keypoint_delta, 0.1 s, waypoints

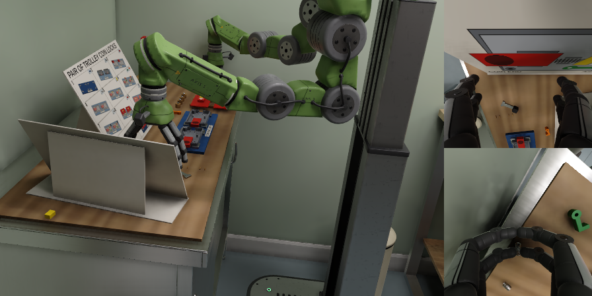R -2 605 2014, 0 100 0, 44 0 -90, 0, tips 18 -8 130, 18 5 130, -18 10 131, -18 -10 131. L -138 505 1059, 0 100 0, -96 0 29, 126, tips 18 74 147, 18 -74 147, -18 -74 147, -18 74 147. Base. Camera 621, 3 41 91, 100 -6 0

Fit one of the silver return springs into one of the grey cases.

R499488497501500500501500500t500501500i500498499m500497499r500503499 L500500500500500501500500500 B500500500
